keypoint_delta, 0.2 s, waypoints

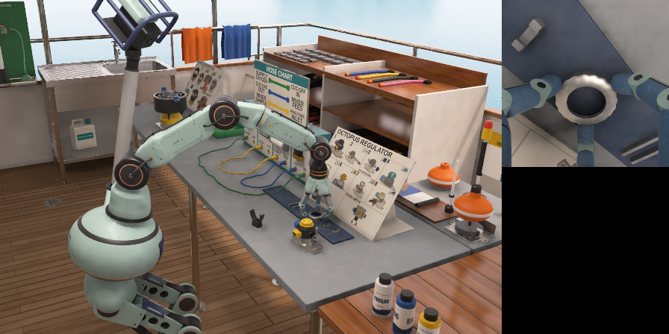R 240 858 1640, 1 100 0, -73 0 68, 53, tips 0 -34 146, 31 18 146, -30 18 146. Base. Camera 883, 0 38 92, 100 0 0

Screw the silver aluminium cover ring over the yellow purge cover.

R475448485530490510550505487t500513496i484491494m516491494 B500500500
